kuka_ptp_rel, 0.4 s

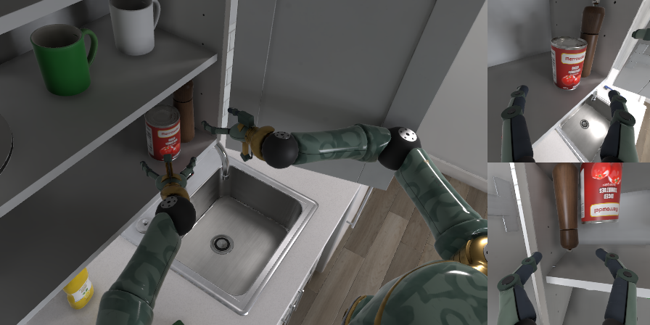R joints 94 25 -86 97 -161 67 169, 551 -5 142, 97 12 -21, -12 99 0, 59, tips 0 -35 96, 0 35 97. L joints 98 53 -100 106 -154 29 -18, 535 123 89, 88 -40 -26, -41 -91 0, 83, tips 0 50 96, 0 -49 97. Torso joints 785. Camera 14 389 697, 52 -47 -71, -59 -80 9

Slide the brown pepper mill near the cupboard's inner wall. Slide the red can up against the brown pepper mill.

END
